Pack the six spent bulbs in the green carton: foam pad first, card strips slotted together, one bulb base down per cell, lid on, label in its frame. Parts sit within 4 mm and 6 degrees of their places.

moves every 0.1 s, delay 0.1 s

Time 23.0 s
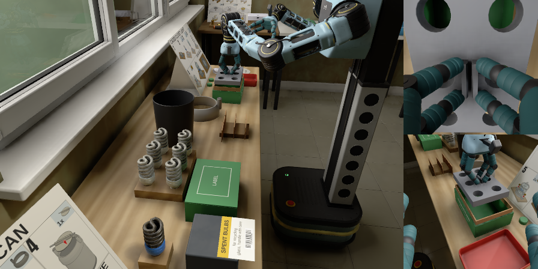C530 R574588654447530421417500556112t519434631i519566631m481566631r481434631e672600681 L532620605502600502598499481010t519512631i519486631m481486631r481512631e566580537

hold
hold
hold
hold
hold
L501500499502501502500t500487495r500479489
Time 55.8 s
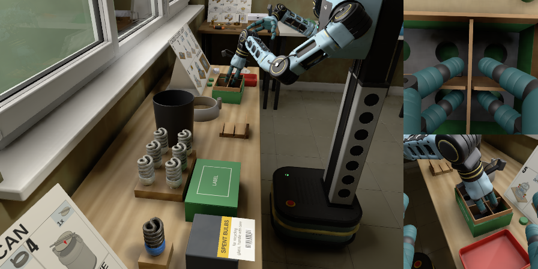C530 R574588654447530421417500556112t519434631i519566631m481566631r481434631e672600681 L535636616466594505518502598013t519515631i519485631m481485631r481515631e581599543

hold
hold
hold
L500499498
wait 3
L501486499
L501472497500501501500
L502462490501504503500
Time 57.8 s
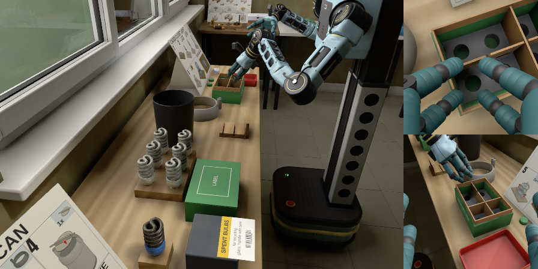C530 R574588654447530421417500556112t519434631i519566631m481566631r481434631e672600681 L537621585456581538560496580013t519515631i519485631m481485631r481515631e589600493

L505503448508522508500e535459426
L505502448506522507500
L504502448505522506500
L503502447501523504500
L502502446498523501500
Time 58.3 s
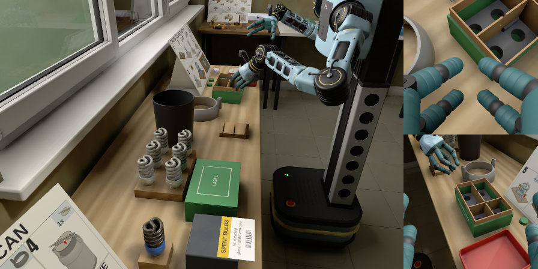C530 R574588654447530421417500556112t519434631i519566631m481566631r481434631e672600681 L539623565464573558583497556013t519515631i519485631m481485631r481515631e602580467

L502501445495523500500
L502500445495524499500
L502500446494524499500
L503501447494524499500
L503501450494524499500
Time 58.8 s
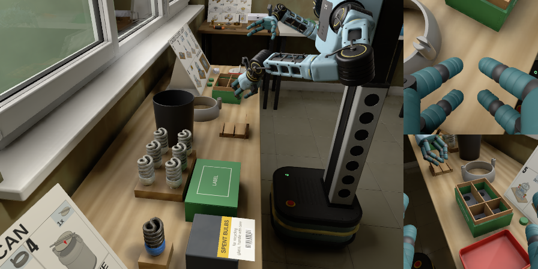C530 R574588654447530421417500556112t519434631i519566631m481566631r481434631e672600681 L541623542483577562597500526013t519515631i519485631m481485631r481515631e607564460

L503501452494524499500
L503500455495524499500
L503500457495522499500
L504501462495518500500
L503501467495513500500
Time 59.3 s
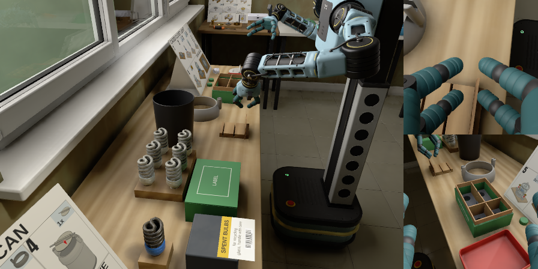C530 R574588654447531421417500556112t519434631i519566631m481566631r481434631e672600681 L542624523504582558600500493013t519515631i519485631m481485631r481515631e607561459

L503500478
hold
hold
L501500499
hold
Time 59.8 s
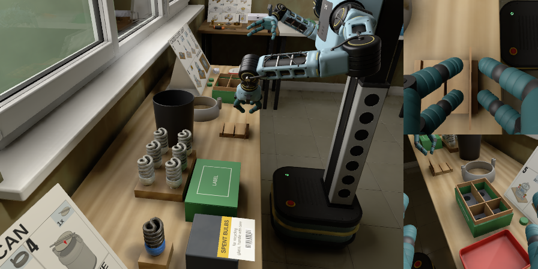C530 R574588654447531421417500556112t519434631i519566631m481566631r481434631e672600681 L543624516508584554599500485013t519515631i519485631m481485631r481515631e607560459

hold
hold
hold
L501500501
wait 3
L502504500497500501500t500501500i500499500r500501500
L502510500492500501500
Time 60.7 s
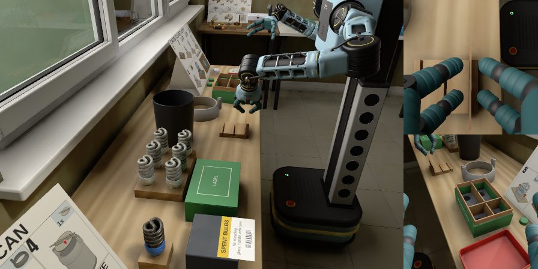C530 R574588654447531421417500556112t519434631i519566631m481566631r481434631e672600681 L543624516508584554599500485013t519515631i519485631m481485631r481515631e607560459

L501518500487500502500
L500523499484500503500
L500523499485500503500
L501520500488500503500
L501518500
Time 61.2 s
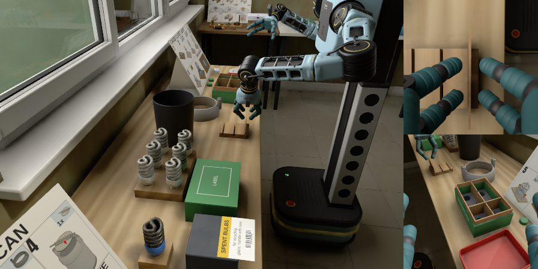C530 R574588654447531421417500556112t519434631i519566631m481566631r481434631e672600681 L543632516507591540599500485015t519516631i519484631m481485631r481516631e606564460

L501518500
L501517500
L501516500
L501511500
hold
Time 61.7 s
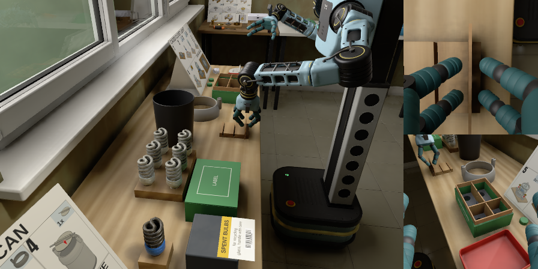C530 R574588654447531421417500556112t519434631i519566631m481566631r481434631e672600681 L543639516505594534599500485015t519516631i519484631m481485631r481516631e605568461

hold
hold
hold
Lt500495500i500504500m500505500r500495500
hold
Lt500495500r500495500
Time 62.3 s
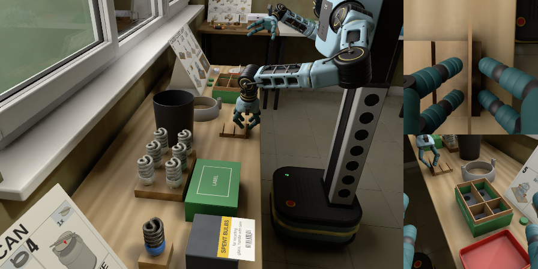C530 R574588654447531421417500556112t519434631i519566631m481566631r481434631e672600681 L543641516505594534599500485012t519514631i519486631m481487631r481514631e605569462

Lt500495500i500504500m500505500r500495500
Lt500495500i500504500m500505500r500495500
Lt500495500r500495500
Lt500496500i500504501m500499500r500495500
Lt500499499i500501500m500502499r500498499
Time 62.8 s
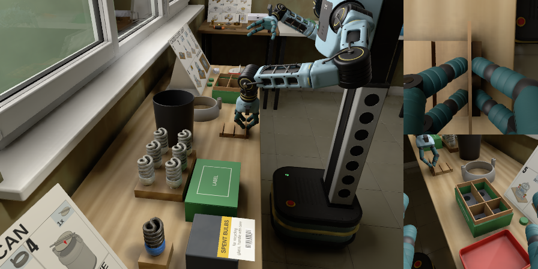C530 R574588654447531421417500556112t519434631i519566631m481566631r481434631e672600681 L543641516505594534599500485000t519507632i519490631m481491632r481508632e605569462

Lt500493497i500510496m500512495r500490495
Lt500488493i500519490m500522489r500482490
Lt500485491i500523486m500525485r500477486
Li500522487m500524486
Lt500486493
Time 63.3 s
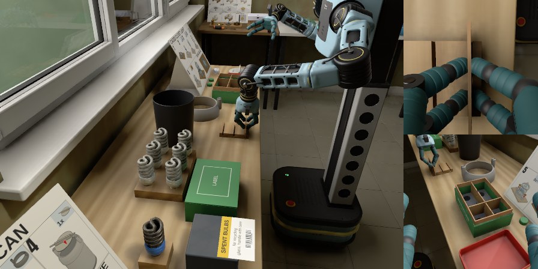C530 R574588654447531421417500556112t519434631i519566631m481566631r481434631e672600681 L543641516505594534599500485000t519505630i519492630m481493631r481506631e605569462

Lr500478487
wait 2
L501486500
L501472502500499500500
L500464511502494500500
L498464522505489500500
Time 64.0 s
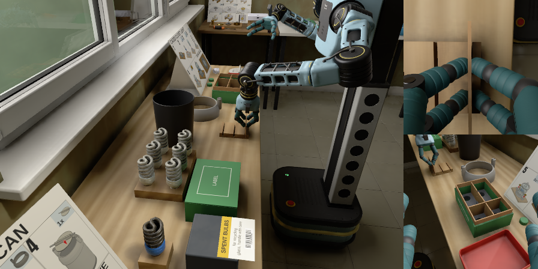C530 R574588654447531421417500556112t519434631i519566631m481566631r481434631e672600681 L543636516505594534599500486000t519506630i519492630m481493631r481506631e605566461

L498470535508484499500
L498475544509480500500
L499482545509478501500
L500486543509477502500
L501488541509476502500
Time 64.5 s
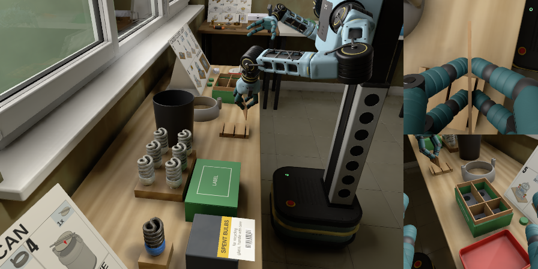C530 R574588654447531421417500556112t519434631i519566631m481566631r481434631e672600681 L541626529496591542600501508000t519506630i519492630m481493631r481506631e605566461

L501489542508476502500
L502490543508476502500
L502490543507476502500
L502490543507476502500
L502489544505476502500
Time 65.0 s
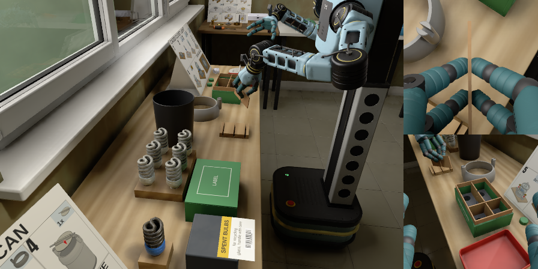C530 R574588654447531421417500556112t519434631i519566631m481566631r481434631e672600681 L541621549476585547590501544000t519506630i519492630m481493631r481506631e602574464

L503488547503476501500
L502487550500475500500
L501487552499475498500e462542556
L499489552497475497500
L496492550497475496500
